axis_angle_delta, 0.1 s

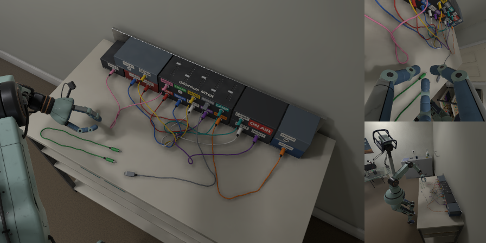R 422 264 99, 37 -78 -51, -68 -60 43, 22, tips 0 -19 147, 16 10 147, -16 10 147. Base. Camera 63 -262 1046, 46 24 -86, 48 -88 2

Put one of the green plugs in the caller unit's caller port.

position: -2.1 -1.8 -0.9; rotation: 0.20 0.12 -0.97 9.7; gripper: 2.2; thumb: 0.0 0.0 0.0; index: 0.0 0.0 0.0; middle: 0.0 0.0 0.0
base: 0.0 0.0 0.0
